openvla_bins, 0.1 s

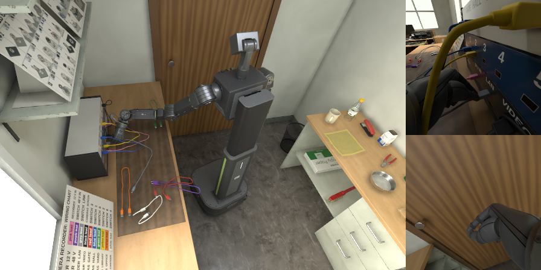R 120 -483 1847, -95 10 31, 17 -66 73, 0, tips 10 36 103, 17 43 105, 5 36 58, -8 35 51, -18 33 46. L -591 45 1511, -65 61 45, -25 -73 64, 0, tips 12 -39 105, 13 -46 106, 5 -39 54, -8 -36 47, -18 -35 43. Base. Camera 1282, 8 -65 -76

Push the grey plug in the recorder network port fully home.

128 128 128 128 128 128 0 128 128 128 128 128 128 128 128 128 128 128 128 128 128 128 130 127 128 128 128 128 0 128 128 128 128 128 128 128 128 128 128 128 128 128 128 128 128 128 128
